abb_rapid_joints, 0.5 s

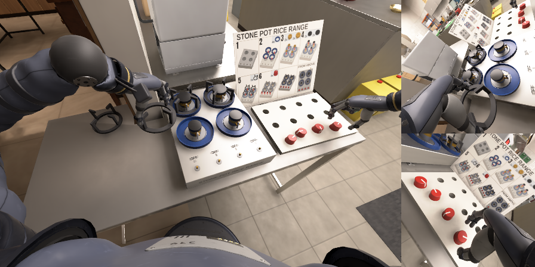R joints 88 71 -100 66 127 -57 -62, 560 -500 61, -1 0 -100, 73 68 -1, 57, tips 15 11 124, 24 83 125, 7 82 126, -10 40 66, -21 39 59. L joints 73 57 -55 136 68 -88 45, 433 169 194, 3 7 -100, -90 44 0, 96, tips 15 14 121, 21 -95 127, 5 -115 123, -12 -101 121, -28 -100 105. Torso joints 645. Base. Camera 123 7 526, 58 5 -82, 9 -100 0
T_ROB_R: MoveAbsJ [87.9,71.3,-100.4,65.7,127.2,-57.3,-61.9], vmax, fine, tool0;
T_ROB_R: g_MoveTo 56.7;
T_ROB_R: Set_thumb [15.2,10.7,124.1];
T_ROB_R: Set_index [24.2,82.6,125.5];
T_ROB_R: Set_middle [6.6,82.2,125.6];
T_ROB_R: Set_ring [-9.7,40.5,65.8];
T_ROB_R: Set_little [-21.1,39.2,59.4];
T_ROB_L: MoveAbsJ [72.8,57.4,-55.5,136.1,67.7,-88.0,44.5], vmax, fine, tool0;
T_ROB_L: g_MoveTo 96.0;
T_ROB_L: Set_thumb [15.3,14.2,120.8];
T_ROB_L: Set_index [20.5,-94.8,127.4];
T_ROB_L: Set_middle [4.8,-115.4,123.5];
T_ROB_L: Set_ring [-12.2,-100.9,121.4];
T_ROB_L: Set_little [-28.0,-99.9,104.7];
Set_torso [644.8];
Set_base [0.0,0.0,0.0];

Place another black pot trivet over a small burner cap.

T_ROB_R: MoveAbsJ [87.8,71.4,-100.4,66.0,127.2,-57.1,-61.9], vmax, fine, tool0;
T_ROB_R: g_MoveTo 57.2;
T_ROB_R: Set_thumb [15.3,10.0,124.1];
T_ROB_R: Set_index [24.2,83.1,125.5];
T_ROB_R: Set_middle [6.6,83.2,125.6];
T_ROB_R: Set_little [-21.7,38.9,59.5];
T_ROB_L: MoveAbsJ [78.4,34.0,-64.8,131.2,57.6,-98.6,57.7], vmax, fine, tool0;
T_ROB_L: g_MoveTo 89.2;
T_ROB_L: Set_thumb [12.8,7.6,121.8];
T_ROB_L: Set_index [20.6,-95.3,127.5];
T_ROB_L: Set_middle [5.4,-98.4,126.4];
T_ROB_L: Set_ring [-12.3,-101.3,121.3];
T_ROB_L: Set_little [-28.0,-100.7,104.7];
Set_torso [646.1];
